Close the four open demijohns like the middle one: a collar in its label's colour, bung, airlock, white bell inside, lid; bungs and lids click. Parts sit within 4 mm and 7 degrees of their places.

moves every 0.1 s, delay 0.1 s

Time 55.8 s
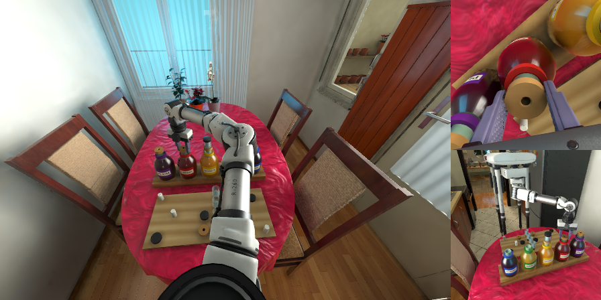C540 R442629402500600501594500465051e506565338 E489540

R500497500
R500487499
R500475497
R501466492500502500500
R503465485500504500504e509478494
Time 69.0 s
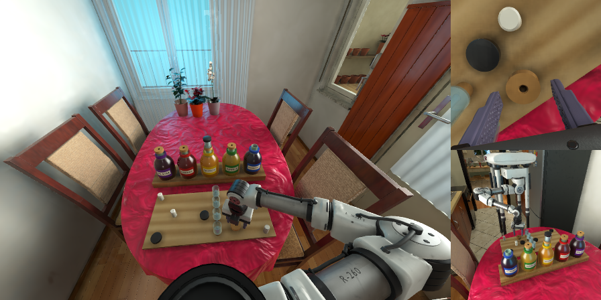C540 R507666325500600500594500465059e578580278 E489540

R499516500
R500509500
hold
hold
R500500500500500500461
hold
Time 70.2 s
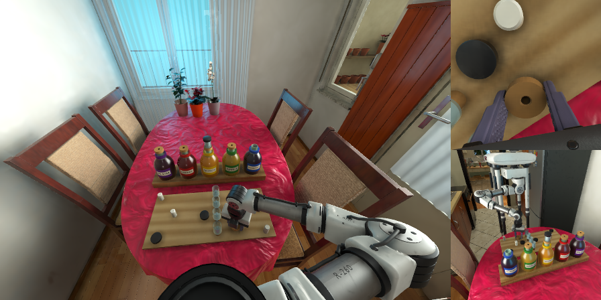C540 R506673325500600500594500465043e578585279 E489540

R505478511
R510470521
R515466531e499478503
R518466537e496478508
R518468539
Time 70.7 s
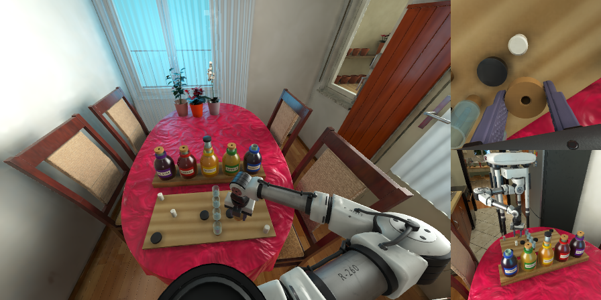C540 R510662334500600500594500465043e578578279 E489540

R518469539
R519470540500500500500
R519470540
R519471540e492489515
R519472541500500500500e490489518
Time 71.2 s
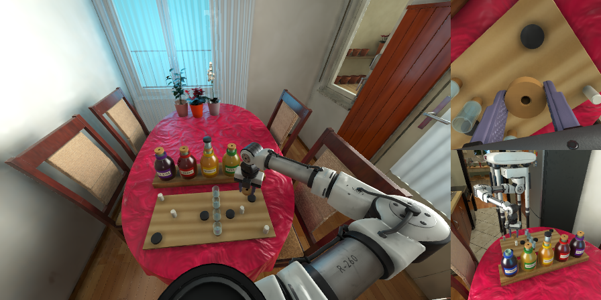C540 R520646355500600500594500465043e575572285 E489540

R518472542e488490521
R518472542e487491522
R517473542e486492522
R516474542e483492525
R515474543e480493528
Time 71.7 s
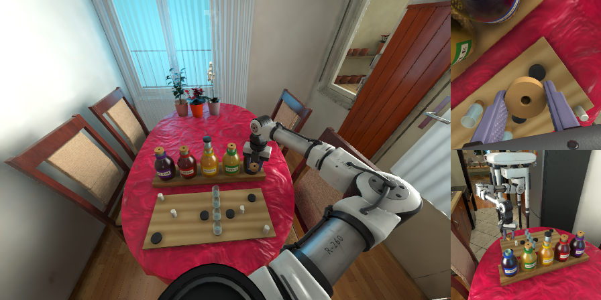C540 R530631377500600500594500465043e569566296 E489540

R512475546e476496531
R509478547500500500500e471498534
R504485547e465498537
R499493544
R498504532
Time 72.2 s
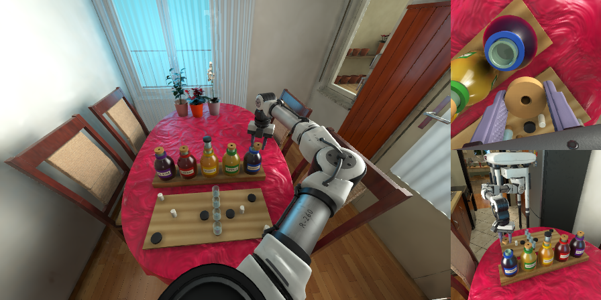C540 R536619401499600499594500465043e555564313 E489540

R499512518
R500511508
hold
hold
hold
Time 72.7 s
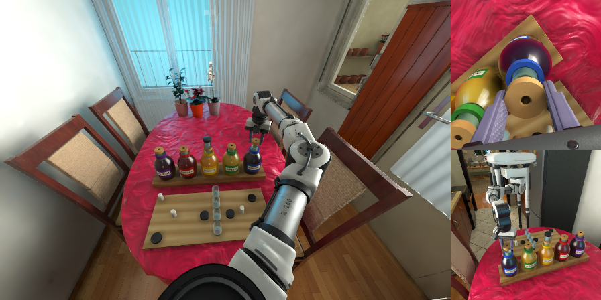C540 R535622410500600500594500465043e546567321 E489540

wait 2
R500503500
R500505500
R500508501
R500510501
R500512500
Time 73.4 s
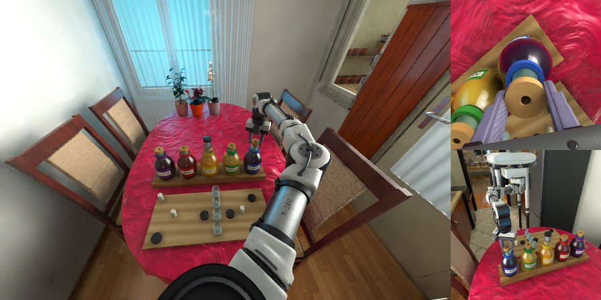C540 R535624410500600500594500465043e546568321 E489540

R500512500
R500514500
R500518500
R500519500
R500522500
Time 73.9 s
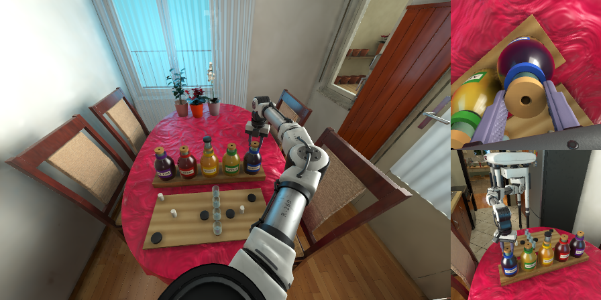C540 R535627411500600500594500465043e547570322 E489540

R500522500
R500519500
Re500505501
hold
hold
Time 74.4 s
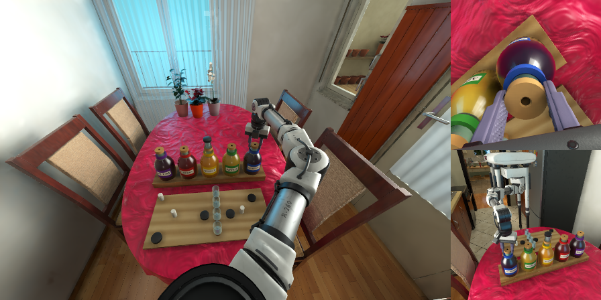C540 R535629411501600501594500465043e547571322 E489540

R501509500
R500503500499500501512
R500501500
hold
hold
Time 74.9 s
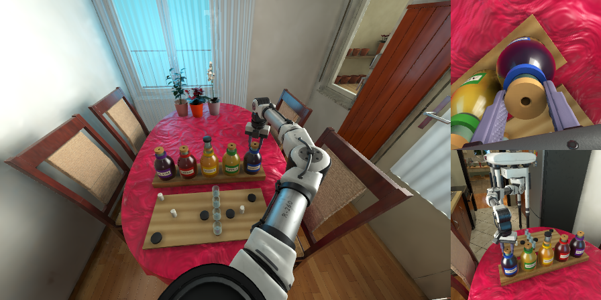C540 R535628410500600501594500465043e547570321 E489540

hold
hold
R500498500
R500487500
R500475498e499486499
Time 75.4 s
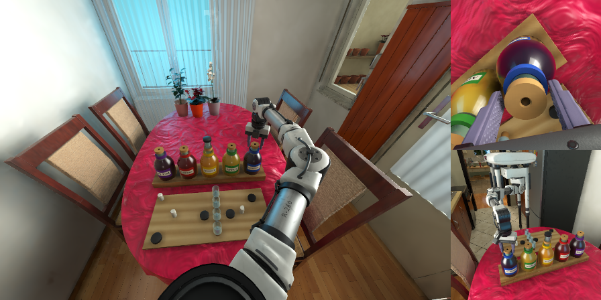C540 R535628410500600500594500465055e547571321 E489540

R500467494e501480496
R499468488
R491481482
R481497477500500500496
R472511473
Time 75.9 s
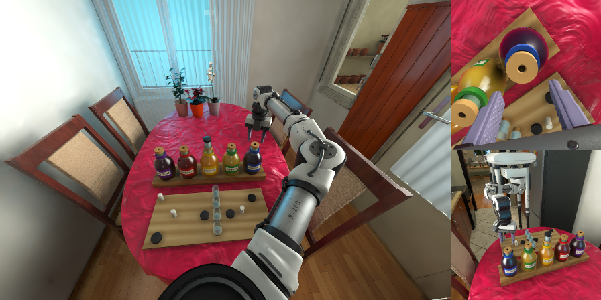C540 R532615405500600500594500465055e550563317 E489540

R467519471e515501487
R464523470e512502489
R463525470e509504492
R463527470e507508495
R463527471e505508497
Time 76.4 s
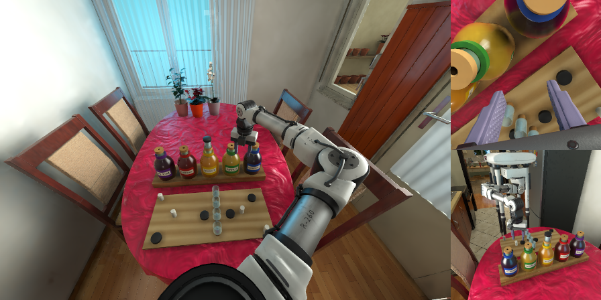C540 R514626389500600501594500465051e557564310 E489540

R463527472e502509500
R464528472e500509502
R464529473
R465530473500500500500
R466532474
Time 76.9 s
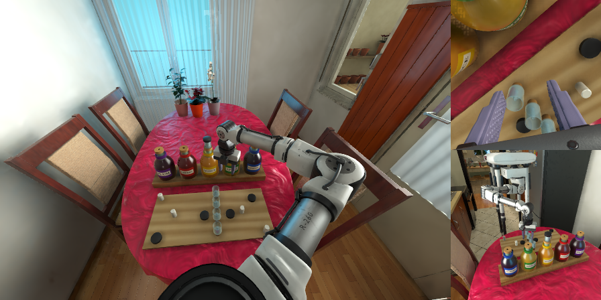C540 R495640374500600500594500465051e558568310 E489540

R469532477e492512510
R477528483
R487522490
R494513495
hold
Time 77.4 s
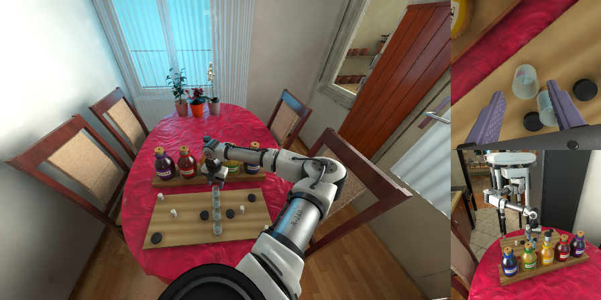C540 R483655365500600500594500465051e556575314 E489540

hold
hold
R501510500
R501521500
R501525500
R500522500
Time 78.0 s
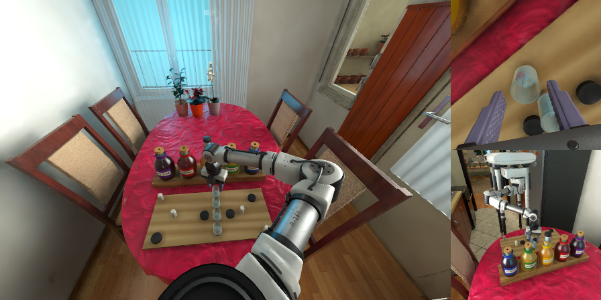C540 R483659365500600500594500465051e555578315 E489540

R500513500e498505502
Re499499501
hold
R500499500500500500482
hold
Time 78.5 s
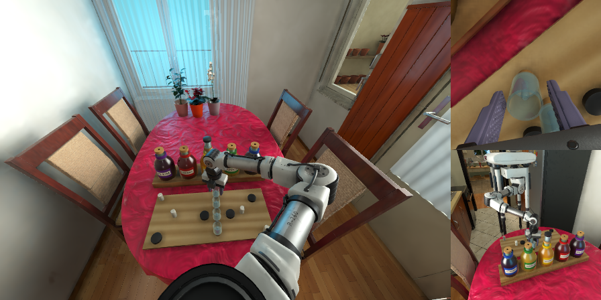C540 R483665364500600500594500465051e555581315 E489540

hold
hold
hold
hold
R500498500
R500487500500500500496
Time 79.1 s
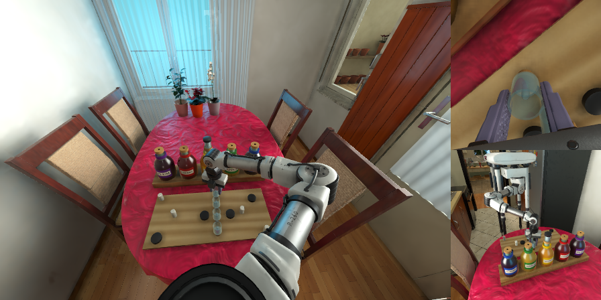C540 R483665364500600500594500465036e555581315 E489540

R501474501
R504461503
R508453507e505474493
R516453514e504475493
R523456520e504477492
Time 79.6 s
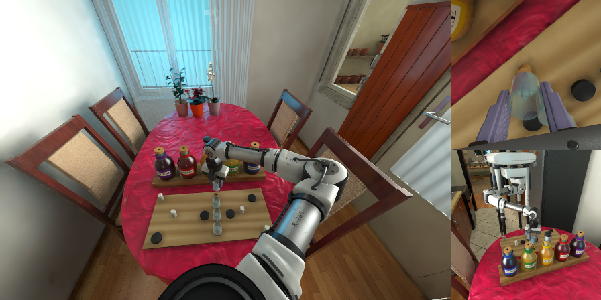C540 R485650366500600500594500465035e556573313 E489540

R527461524
R529463526
R532466527
R533468528
R534470529e496488501
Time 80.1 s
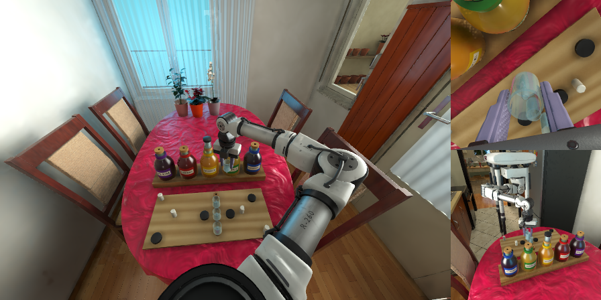C540 R499629379500600500594500465035e558565310 E489540

R534470530e493488504
R534471531e491490506
R534473530500500500500e489493509
R535475531e486494512
R536477532e483495514
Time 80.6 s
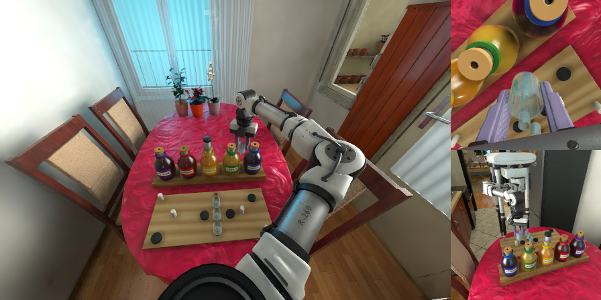C540 R517614395499600500594500465035e554560313 E489540

R535484531
R532492528
R522504520
R512512511
R505510504
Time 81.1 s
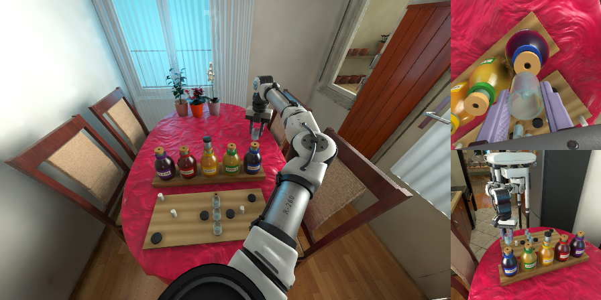C540 R534607409499600500594500465035e545560320 E489540

R502504501
hold
hold
hold
R500502500
R500505501
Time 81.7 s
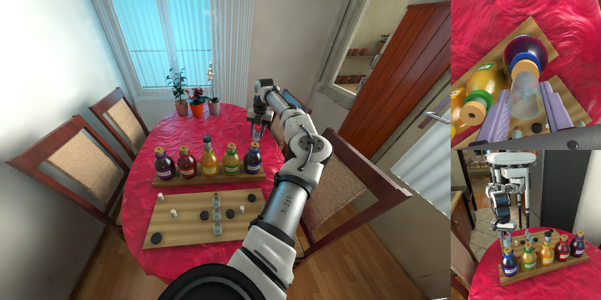C540 R535610410500600500594500465035e545562321 E489540

R500508501
R500510501
R500512500
R500513500
R500512500
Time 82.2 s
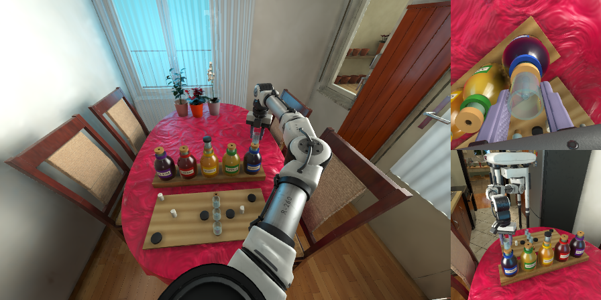C540 R535615411500600500594500465035e545564321 E489540

R500509500
Re500499500
R500501500
hold
hold
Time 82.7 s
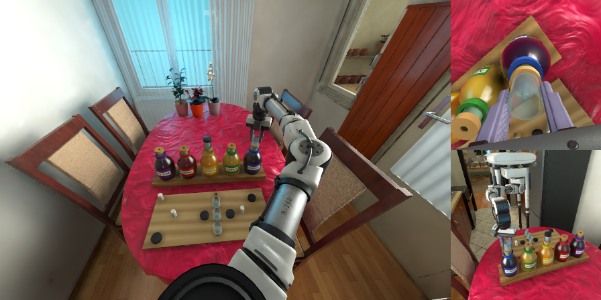C540 R535618411500600500594500465035e546565321 E489540

R500501500500500500512
hold
hold
hold
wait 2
R500492500
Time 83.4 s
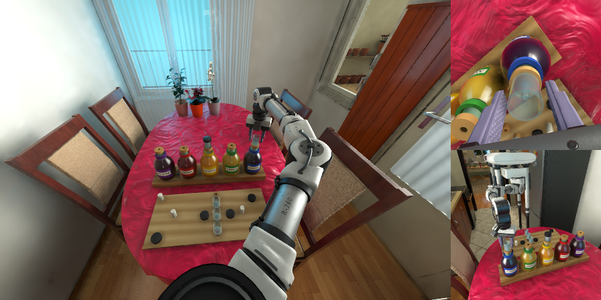C540 R535618410500600500594500465047e546565321 E489540

R500479500
R500468496
R500464491
R496472484e509482488
R487489476e517487483
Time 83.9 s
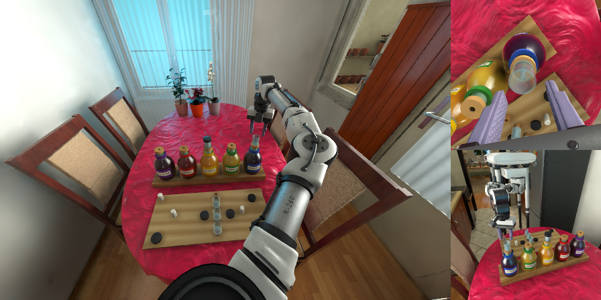C540 R535605408500600500594500465047e546560320 E489540

R479506470500500500504e524495477
R472516465e524499478
R468522462
R466525462
R466527463
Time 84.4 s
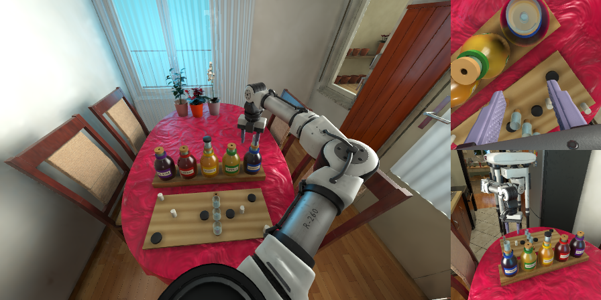C540 R522610391500600501594500465051e557557309 E489540

R466528464e511506489
R467528464e508505492
R467528464e506507495
R467529465e505509497
R468531466e503509499
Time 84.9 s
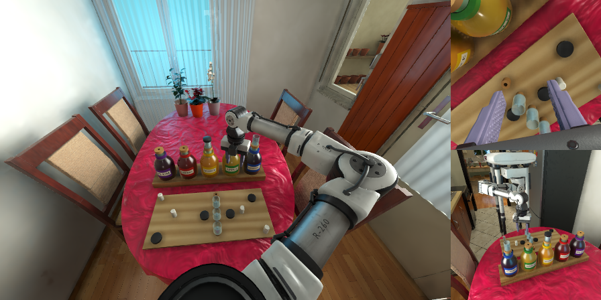C540 R503626370500600500594500465051e563561303 E489540

R469533466e501510502
R470535467e499512505
R472537470e497514508
R475541473e495517510
R481539480
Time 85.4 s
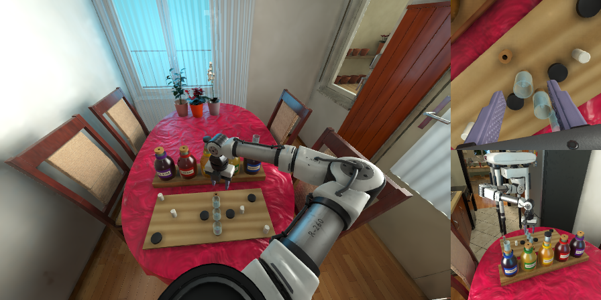C540 R489643354500600500594500465051e563566305 E489540

R489533488
R495521495500500500500
R498510498
hold
hold
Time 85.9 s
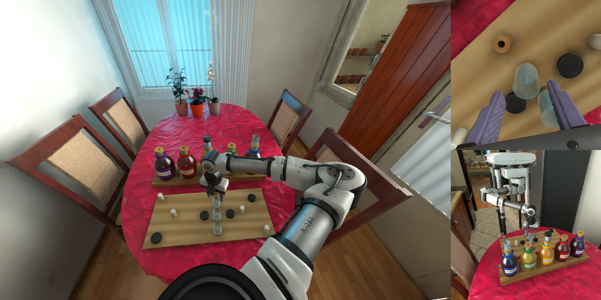C540 R484655350500600500594500465051e561573308 E489540

hold
R501511500
R502521500
R501525500
R500521500e498510503
R500512500e497504503
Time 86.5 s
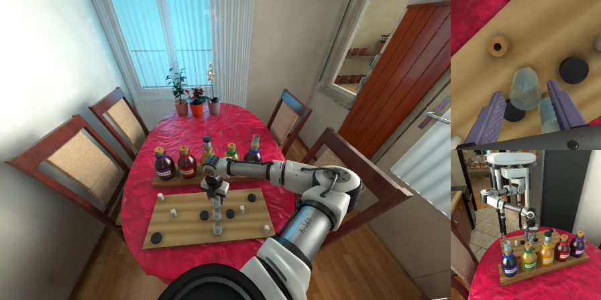C540 R485663349500600500594500465051e561578309 E489540

hold
R500500500
R500500500500500500481
hold
hold
hold
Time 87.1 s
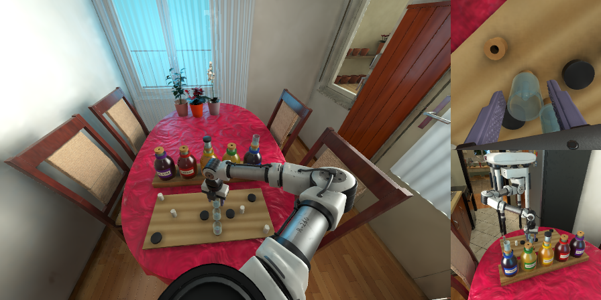C540 R485665350500600500594500465051e560578309 E489540

hold
hold
R500497500
R500486500500500500496
R500472501
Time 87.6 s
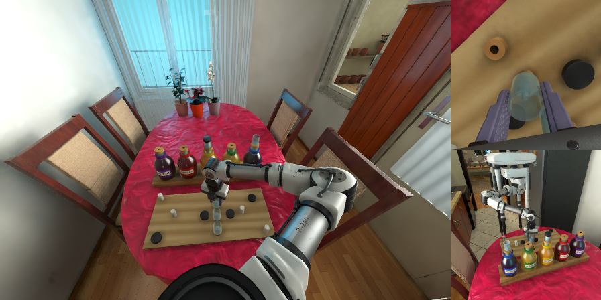C540 R485664349500600500594500465035e561578309 E489540

R502458505e501477496
R505450512e501472495
R507449521e499476497
R510453529e496480500
R512458536e493484504
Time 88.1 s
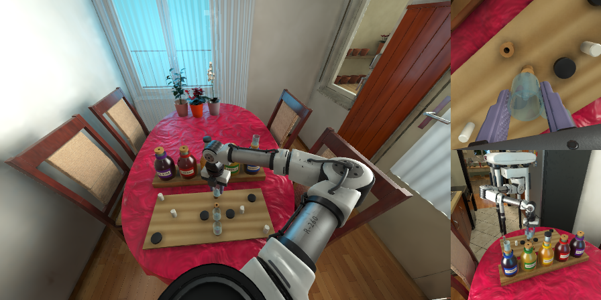C540 R486644355500600500594500465035e561568307 E489540

R513461539e491485506
R513463541e488487509
R514464542e486488511
R514466543e484490513
R515467544e482491515
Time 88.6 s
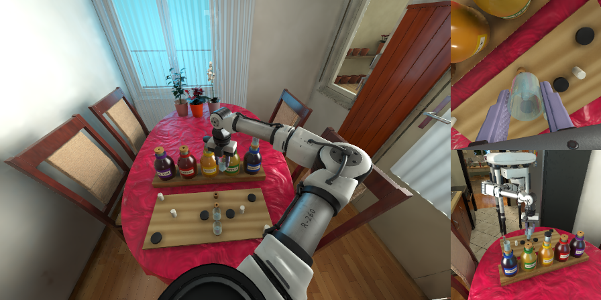C540 R493623375500600500594500465035e556560311 E489540

R515469545500500500500e478491517
R515472545
R515480544
R514488541
R510501530
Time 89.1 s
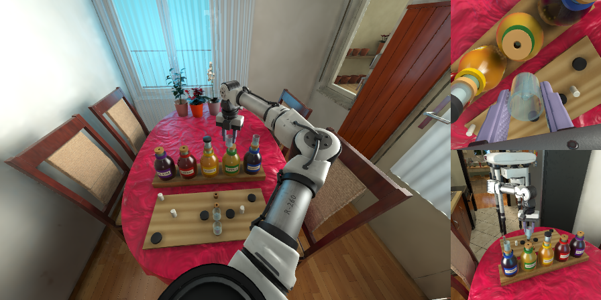C540 R502607401500600499594500465035e541558322 E489540

R506511517
R503511507
hold
hold
hold
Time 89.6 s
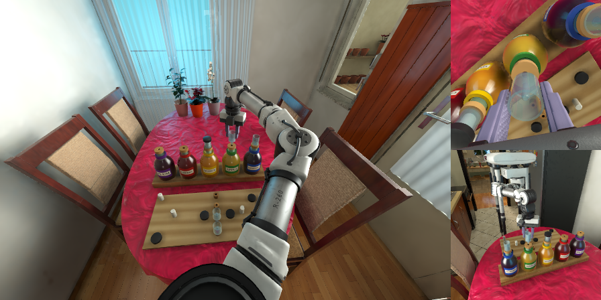C540 R504610407500600500594500465035e538560325 E489540

hold
R500503501
R500505501
R500508501
R500510500
R501513500e502504500
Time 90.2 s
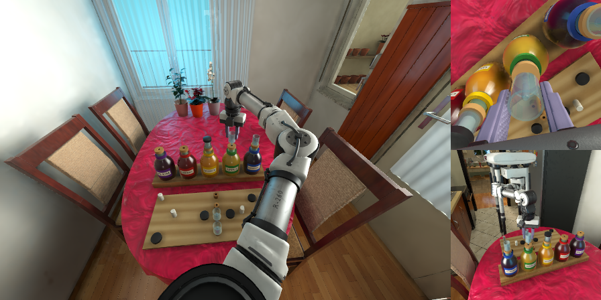C540 R504612408500600500594500465035e538561325 E489540

R500514500e502503499
R500511500
R500509500
hold
hold
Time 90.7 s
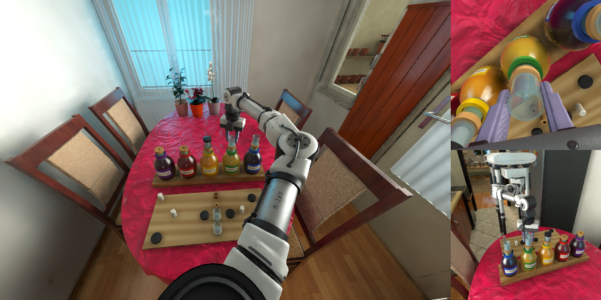C540 R504618408500600500594500465035e539563325 E489540

hold
R500501500500500500512
hold
hold
hold
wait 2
